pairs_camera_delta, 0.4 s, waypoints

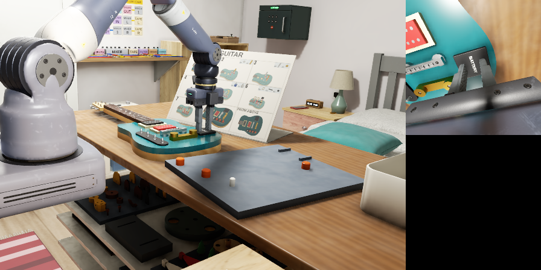R 2 -26 1227, -5 96 26, 79 -13 60, 27. Base. Camera 354, 4 -96 -26

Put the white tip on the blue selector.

position x=+14 y=-18 z=-77 rotation rx=+0.0 ry=+3.9 rz=+1.1 | base forward=+0 left=+0 turn_left=+0.0
